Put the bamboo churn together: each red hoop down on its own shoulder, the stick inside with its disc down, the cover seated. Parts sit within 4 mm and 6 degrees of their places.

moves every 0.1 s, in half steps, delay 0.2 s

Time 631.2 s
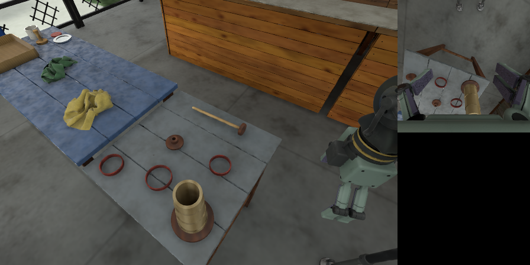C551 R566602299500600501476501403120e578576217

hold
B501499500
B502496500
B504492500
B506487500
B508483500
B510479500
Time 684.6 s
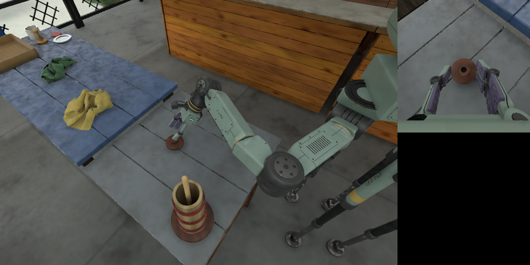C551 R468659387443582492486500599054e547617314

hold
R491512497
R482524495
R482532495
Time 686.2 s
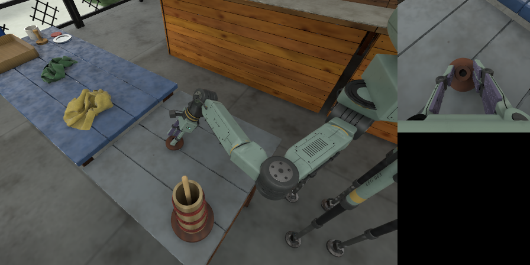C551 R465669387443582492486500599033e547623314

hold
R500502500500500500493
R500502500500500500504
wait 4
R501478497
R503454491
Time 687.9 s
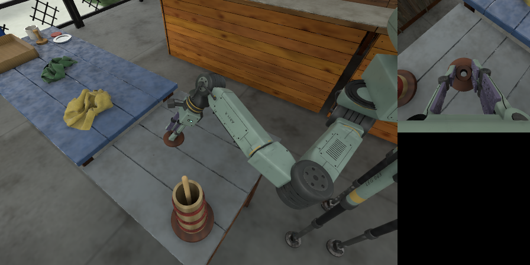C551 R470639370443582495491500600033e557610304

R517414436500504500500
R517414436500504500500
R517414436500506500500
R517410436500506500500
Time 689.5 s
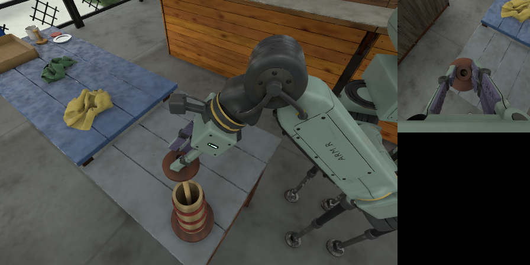C551 R487584306443582505509500600033e587594288

hold
hold
R502508499
R503516498
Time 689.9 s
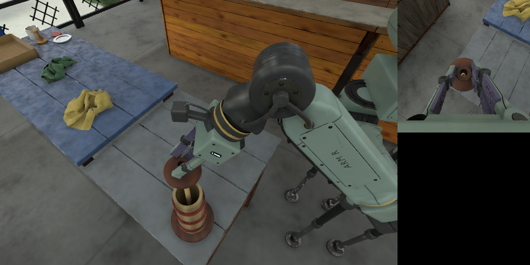C551 R488585305443582505508500600033e588594287

R502520499
R500520500500502500500
R500522500e498522494
R500526500
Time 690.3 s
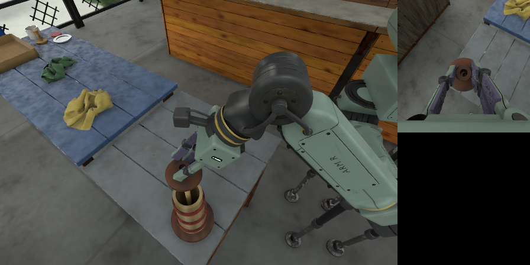C551 R488588305443582505508500600033e589596286

R501538502
R500550500
R499560498
R498566501
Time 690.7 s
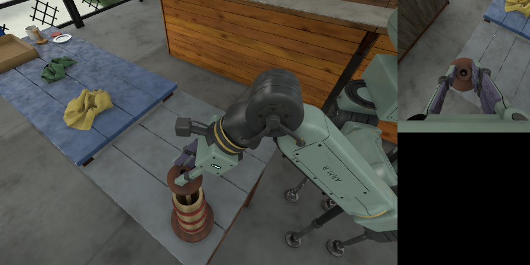C551 R488596305443582505509501600033e590603284

R499560503
R500550500
R500540500
R500532500
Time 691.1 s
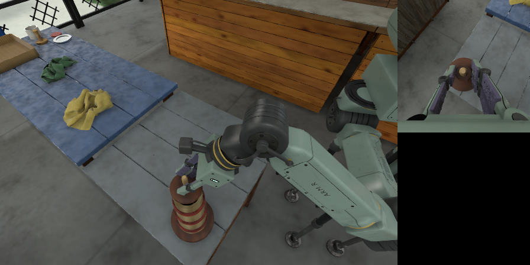C551 R488609305443582505509500600033e593611282

R502524499
R502520499
R500514500
hold
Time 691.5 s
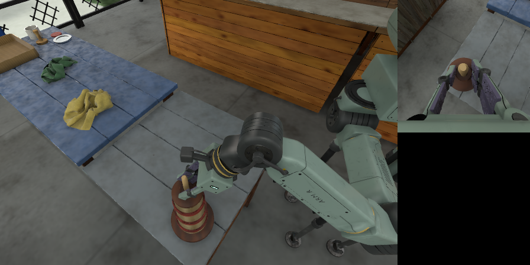C551 R488614305443582505509500600033e594614281

hold
R500502500500500500519
hold
hold
hold
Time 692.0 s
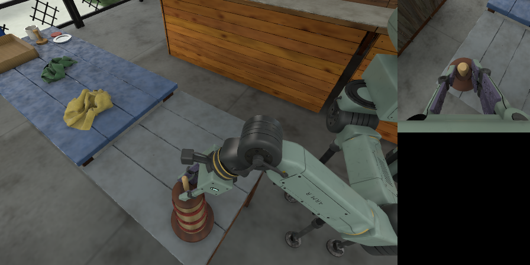C551 R488615305443582505509500600033e594616281

hold
hold
hold
hold
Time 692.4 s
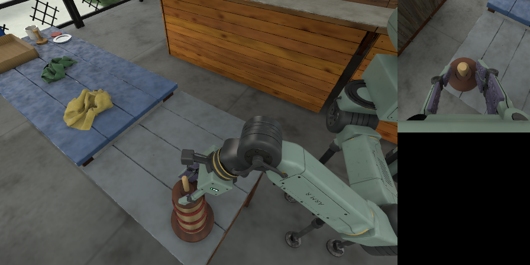C551 R488615305443582505509500600052e594616281

R519490499
R539478498
R563464494
R579458493
R587454493
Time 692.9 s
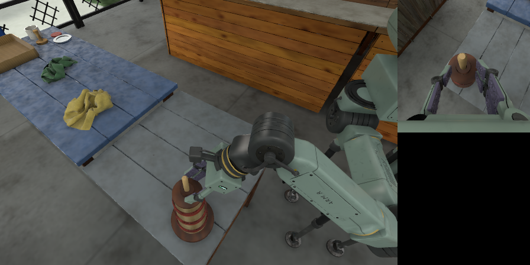C551 R493612305443582505509500600052e597615280

R582454493
R569462495
R547474498
R521490498
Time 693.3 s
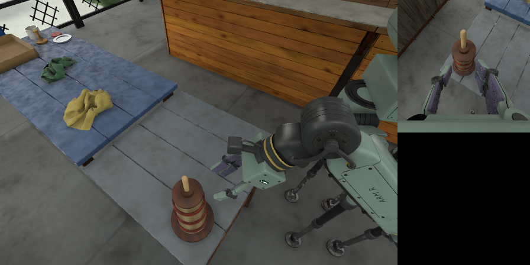C551 R512602303442581505509500600052e611612278

R506498498
hold
hold
hold
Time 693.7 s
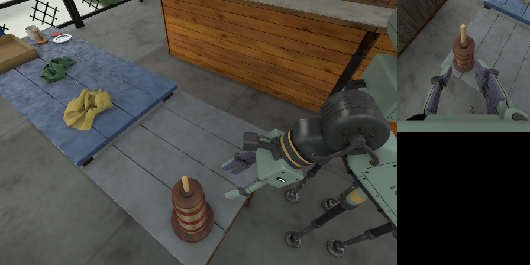C551 R515600303443582505509500600052e613612278

hold
hold
hold
hold
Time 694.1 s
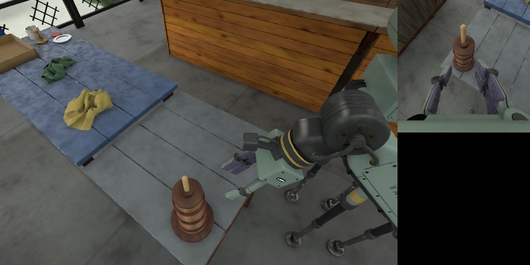C551 R515600303443582505509500600052e613612278

hold
hold
hold
hold
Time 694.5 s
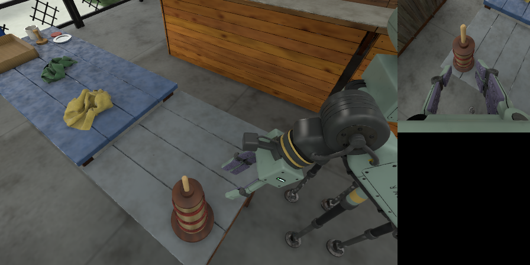C551 R515600303443582505509500600052e613612278

done
